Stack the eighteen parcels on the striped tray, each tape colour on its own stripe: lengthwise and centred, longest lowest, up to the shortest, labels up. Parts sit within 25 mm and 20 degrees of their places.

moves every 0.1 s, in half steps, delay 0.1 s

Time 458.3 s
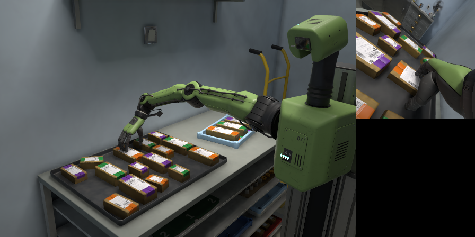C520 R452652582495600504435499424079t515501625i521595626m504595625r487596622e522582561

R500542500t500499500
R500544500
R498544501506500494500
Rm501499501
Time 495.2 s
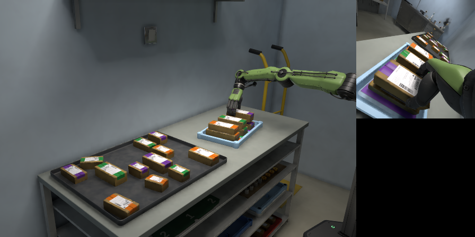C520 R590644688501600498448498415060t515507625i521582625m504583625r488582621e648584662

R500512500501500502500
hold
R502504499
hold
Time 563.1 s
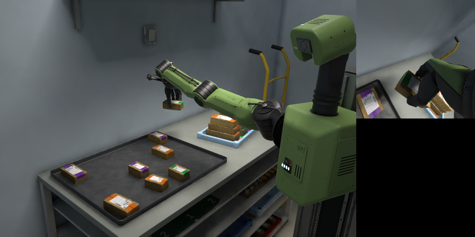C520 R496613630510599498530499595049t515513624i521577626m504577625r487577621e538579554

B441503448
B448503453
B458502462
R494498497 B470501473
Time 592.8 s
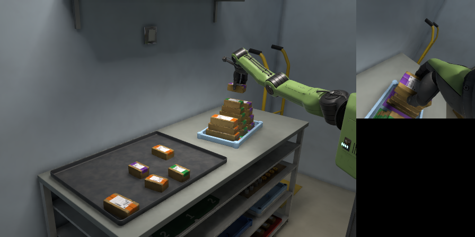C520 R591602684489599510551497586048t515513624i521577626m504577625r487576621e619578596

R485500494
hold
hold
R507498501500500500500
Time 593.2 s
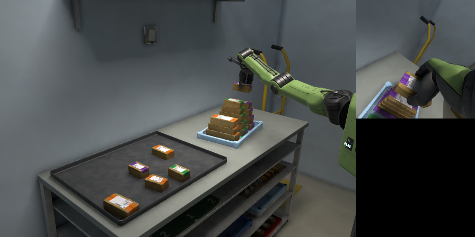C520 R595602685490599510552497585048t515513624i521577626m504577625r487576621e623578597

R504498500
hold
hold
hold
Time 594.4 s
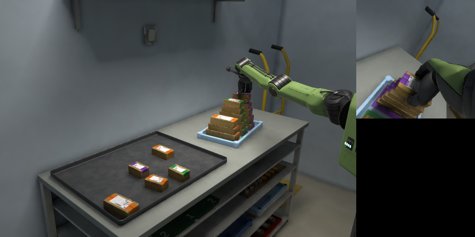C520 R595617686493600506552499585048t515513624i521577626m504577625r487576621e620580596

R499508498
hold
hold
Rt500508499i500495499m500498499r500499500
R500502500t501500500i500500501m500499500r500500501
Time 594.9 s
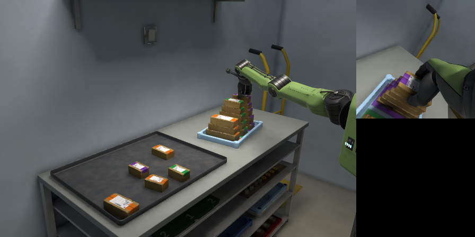C520 R595619686493600506552499585049t515513624i521577625m504577625r487576621e619581596

R500500500t500499500i500502500m500502500r500502500
R500496500t500498500i500503500m500503500r500503500
R499482498t500497500i500504499m500504500r500504499
R497464499503500501500t500493500i500508500m500508500r500509500
R487444498508496502500t500490500i500512500m500512500r500513500
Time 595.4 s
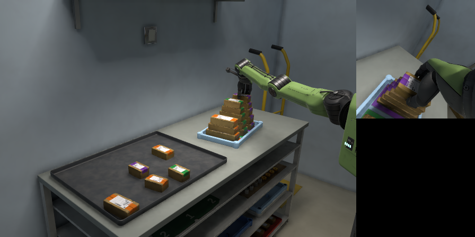C520 R595617686493600506552499585056t515510624i521581625m504581625r487580621e620581596

R470436496514492501500t500493500
R438454496521484500500
R408484492526476497500i500501500
R396508489527474494500
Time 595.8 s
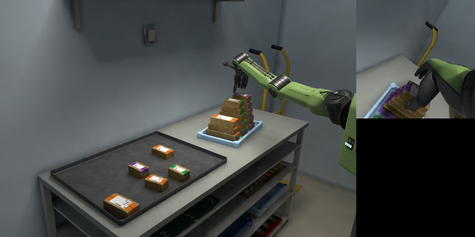C520 R586606686492598517545489589075t515502624i521592626m504591625r487592622e620581596

R398518486527472494500
R406522484527472494500
R411522481528472496500
R417522478526472497500
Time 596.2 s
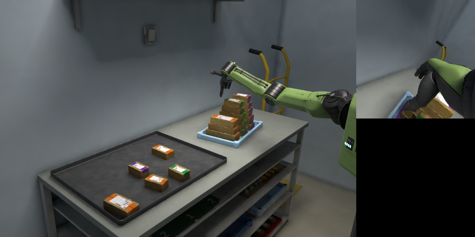C520 R565610683491593534525469592075t515501624i521592626m504592625r487592622e615589593

R423522477524470498500
R431520474525470500500
R436520472523468501500
R442520470522468499500
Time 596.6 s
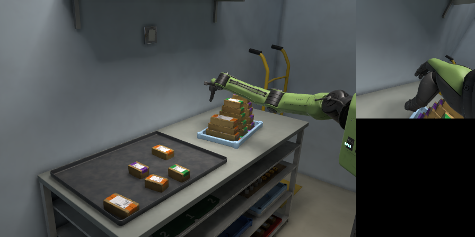C520 R549614679484586549505451587075t515501624i521592626m504592625r487592622e616597592

R448520469521468500500
R454520466519466501500
R458520466517464502500
R464520465516464500500
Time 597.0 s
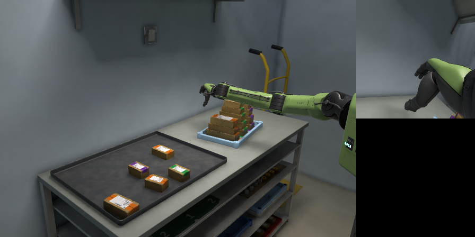C520 R538618672471578556484439577075t515501624i521592626m504592625r487592622e622601594

R469518465512464498500
R471518461510462497500
R475518459507462496500
R478518460505462493500
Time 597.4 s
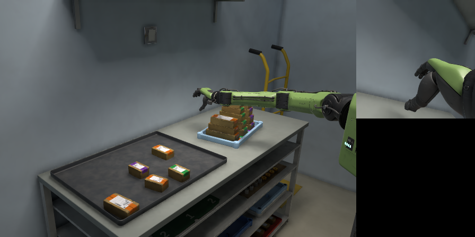C520 R531622666459574554466433566075t515501624i521592626m504592625r487592622e629597597

R478520460501462490500
R478520457499462489500
R482518455498464488500
R484516454497464486500
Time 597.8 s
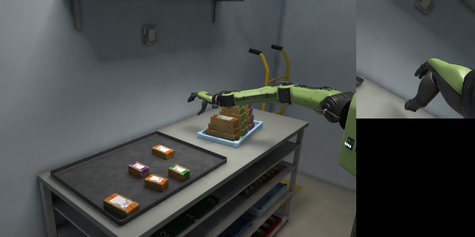C520 R526626655450576540443436550075t515501624i521592626m504592625r487592622e631589599

R484514451496464484500
R486514450495466482500
R488516450495466482500
R491516448495466482500
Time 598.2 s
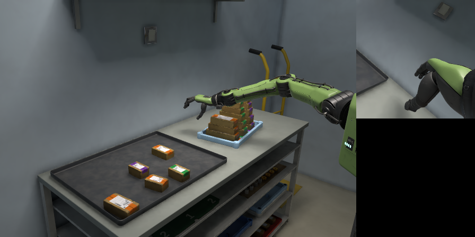C520 R523629646450582527426443537075t515501624i521592626m504592625r487592622e629580599

R493514447494466481500
R497514445495468478500
R497514442495468478500
R501514440493468479500
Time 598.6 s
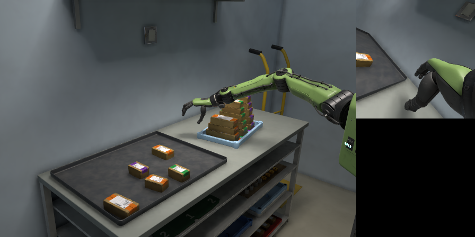C520 R521634632460591510411458517075t515501624i521592626m504592625r487592622e625573597

R504514438493468479500
R508516436495468478500
R510516435495468478500
R512516436494470476500
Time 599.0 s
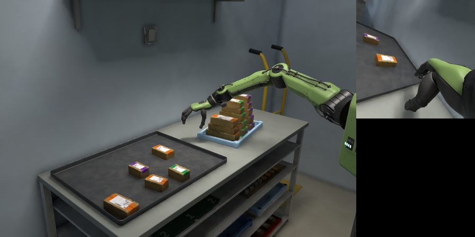C520 R523637618474596498404474496075t515501624i521592626m504592625r487592622e619568595

R516516434494470476500
R517514436495472478500
R517512440495474480500
R516510450497478483500
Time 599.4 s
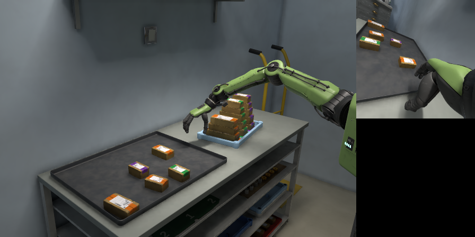C520 R526641604491599490404489476075t515501624i521592626m504592625r487592622e613564591

R514510460497482486500
R510506469499486489500
R508504477498490492500
R505502488
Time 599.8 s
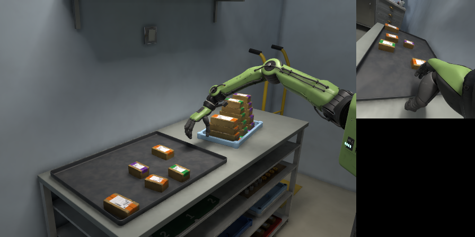C520 R529643596502599488407498464075t515501624i521592626m504592625r487592622e608562588

hold
hold
hold
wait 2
R500498500
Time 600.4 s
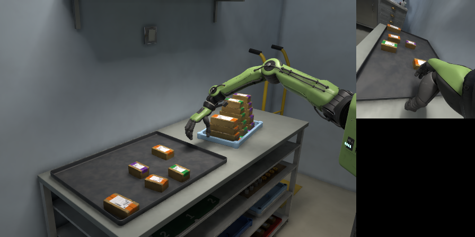C520 R530643595503599487407499463075t515501624i521592626m504592625r487592622e608561588

hold
R498498501
hold
R500500500
hold
B501500503
B505500512
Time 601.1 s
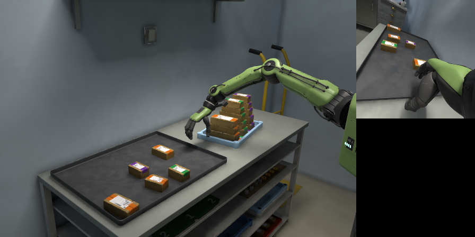C520 R530643596503599488407499463075t515501624i521592626m504592625r487592622e608561588

B511500526
R495500496 B517501538
B522501548
R497500495 B526501556
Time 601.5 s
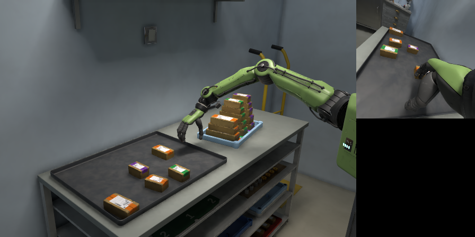C520 R517642583504599488410498456075t515501624i521592626m504592625r487592622e596561582

B528501562
B530502569
B532502574
R498498497 B532502574
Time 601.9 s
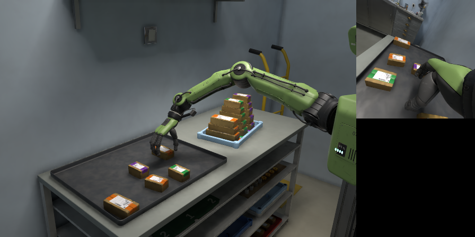C520 R488643548507599489420498440075t515501624i521592626m504592625r487592622e565561562

B530502571
B528502566
R503498501 B525501558
R501500502 B521501547
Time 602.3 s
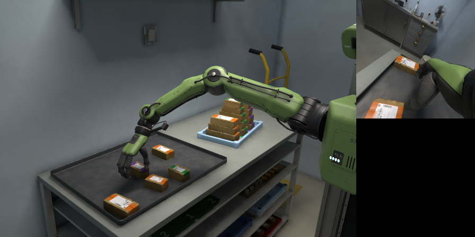C520 R466643507509599490433499426075t515501624i521592626m504592625r487592622e537561532

B515501538
B510500526
R502498503 B504500513
R501498506
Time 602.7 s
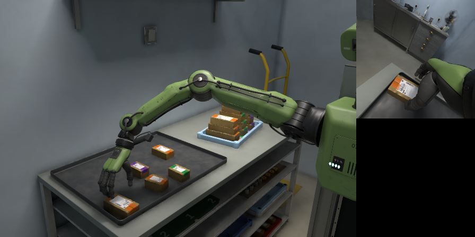C520 R456643476510599492444499417075t515501624i521592626m504592625r487592622e524561515

hold
hold
hold
hold
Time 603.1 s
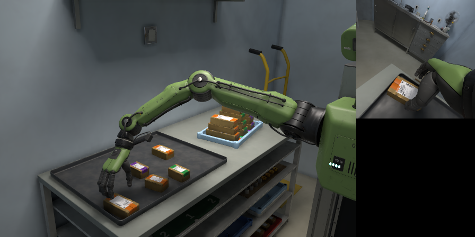C520 R456642476510599492444499417075t515501624i521592626m504592625r487592622e524561514

hold
hold
R503514496502500503500
R503528494506502506500
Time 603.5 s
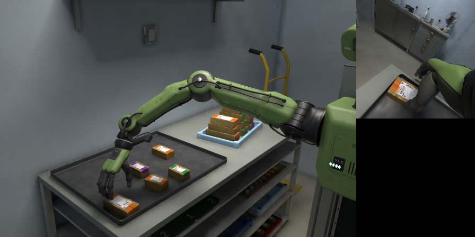C520 R456642475510599492445499417075t515501624i521592626m504592625r487592622e524561514

R504538495507502508500
R504538495508502510500
R504534495508502510500
R504528495507502508500
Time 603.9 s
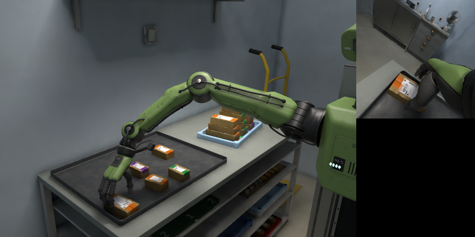C520 R456650474505600496444499417075t515501624i521592626m504592625r487592622e524562514

R503522498506502506500
R503516498
R502508499501502502500
hold
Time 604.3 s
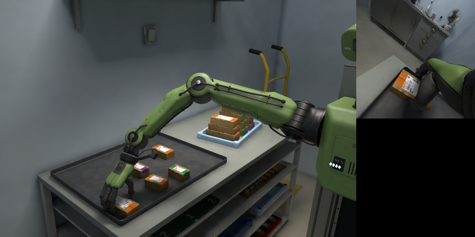C520 R457655474500600500443500418075t515501624i521592626m504592625r487592622e523563513

R500500500500500500500
hold
Rt500506500i500497500m500496500r500496500
Ri500496500m500495500r500495500
Rt499506500i500496500m500495500r500495500
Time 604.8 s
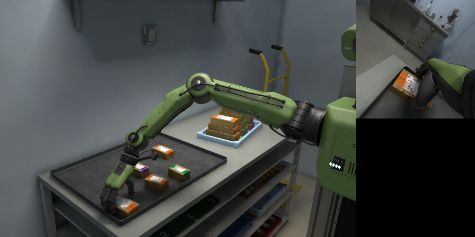C520 R457655474500600500442500418074t516502624i521591626m504591625r487592622e523563513

Rt499505500i500496500m500495500r500495500
Rt500505500i500496500m500495500r500495500
Rt500505500i500496500m500495500r500495500
Rt500505500i500496500m500495500r500495500
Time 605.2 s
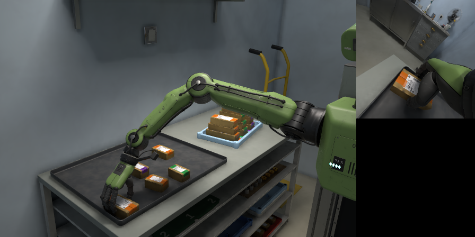C520 R457655474500600500442500418059t515510624i521585626m504584625r487584622e523563513

Rt500499500i500496500m499500500r500495500
Ri500495500m500501500r500501500
Rt500503500i500499500m500499500r501500500
Rt500511500i500498500m500497500r500499500
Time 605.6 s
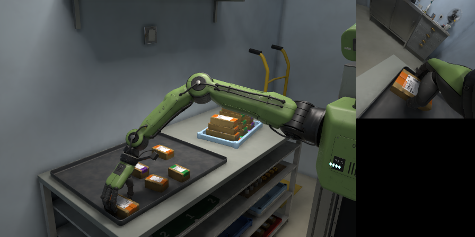C520 R457655474500600500442500418059t515509624i521582626m504583625r487581622e523563513

Rt501518498i500495499m500495499
R500498500t501518498i500492499m500495499r500498500
R500488500496498497500i500491499m500494499r500497500
R498476501494498494500t500516498i500490499m500493499
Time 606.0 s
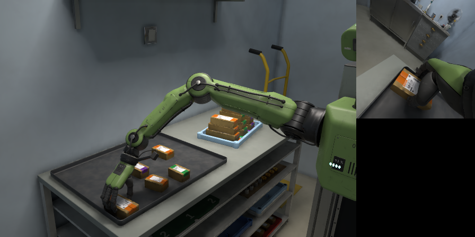C520 R457655474500600500442500418055t516513624i521582625m504582625r487582622e523563513

R496462505492496490500
R494450510491492489500
R491442528493486492500
R491440549495480496500
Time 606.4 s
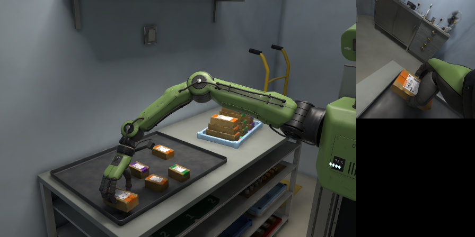C520 R456646476507600494446499416054t516512624i521582625m504581625r487581622e524562514

R490440565498474501500
R494442572500472504500
R499442576501470506500
R504444578503472505500
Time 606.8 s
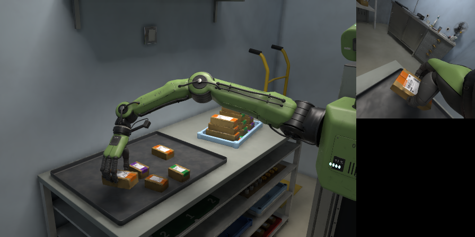C520 R454634490507600494463497407054t516512624i521582625m504581625r487581622e525563516

R509450573503474505500
R513456564503478505500t499516498r501497499
R511464553503482505500
R512470542503484505500
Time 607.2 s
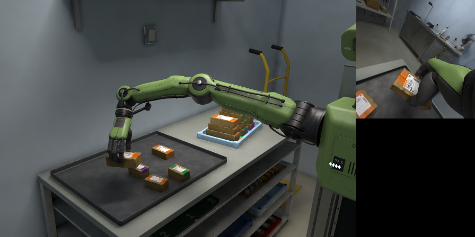C520 R456624503503600496479497402054t516512624i521582625m504581625r488581622e525565517

R510478531502488503500
R507484521501492502500
R504492511
hold
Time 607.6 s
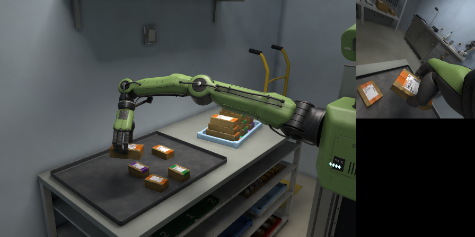C520 R458619511500600498488498401054t516512624i521581625m504581625r488581621e525566518

R500498500502500499500
hold
R501500497
R501500497 B499500500
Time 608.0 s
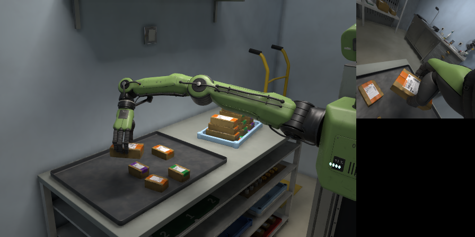C520 R458619511501600498488499401054t516512624i521581625m504581625r488581621e525566517

B492500500
B479500500
B463500501
B451500502
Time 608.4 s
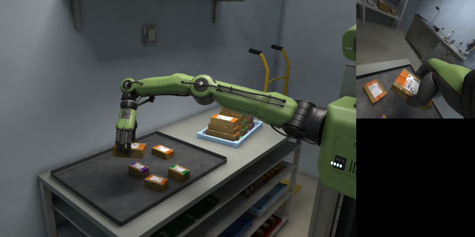C520 R461619514501600499488499401054t515512624i521581625m504581625r488581621e527566520

B443500502
B440500502
B443500502
B450500502
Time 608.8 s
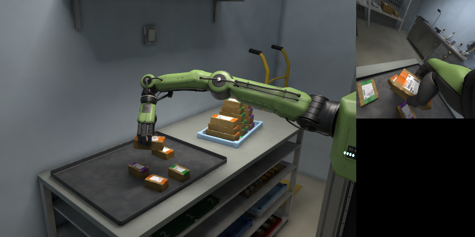C520 R479619531501600498488499401054t515512624i521581625m504581625r488581621e544566536

B461500501
Rt498516498m501494499 B475500501
B489500499
B492500490
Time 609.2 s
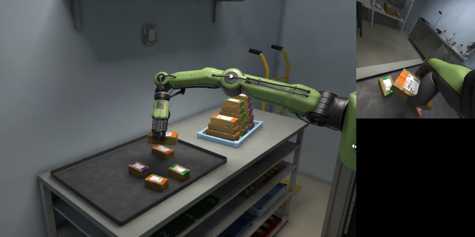C520 R490619541501600498489498401054t515512624i521581625m504581625r488581621e556566547

B484500475
R504498507 B471501458
B460502444
R508496510 B452503434
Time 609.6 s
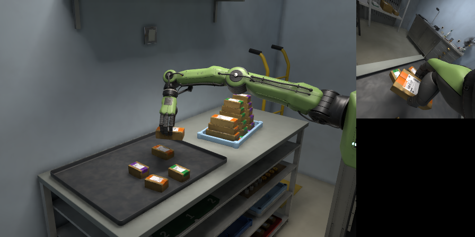C520 R500619562501600499480499402054t514512624i521581625m504581625r488581621e565566559

B449503431
B448503431
Rt501517498r500497500 B451503433
B455502439
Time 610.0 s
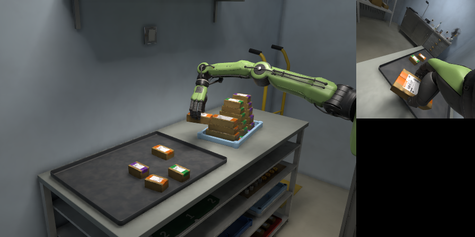C520 R535619610500600498461498408054t514512624i521581625m504581625r488581621e597566593

B464502450
R497498495500500500500 B474501464
R494500494 B486501480
hold
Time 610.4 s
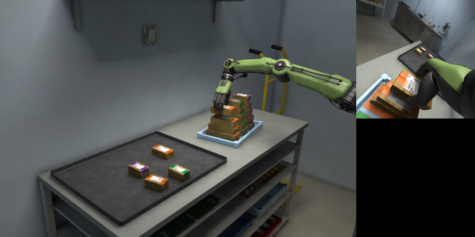C520 R564619637499600498448498414054t515512624i521581625m504581625r488581621e626566614

R492500493
R495500496
hold
hold
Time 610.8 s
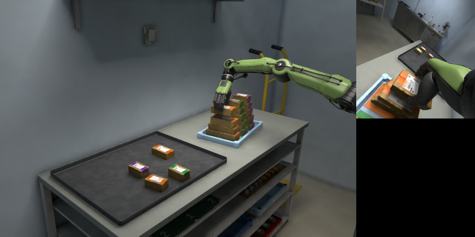C520 R563619636500600498448498414054t515512624i521581625m504581625r488581621e627566615

hold
hold
R507510505
R514522513
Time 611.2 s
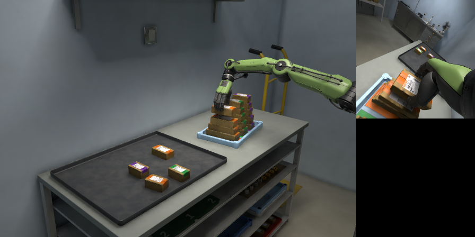C520 R564619637500600498448498414054t515512624i521581625m504581625r488581621e628566615

R511528512
R505528504501500502500
R501522497
R501516497
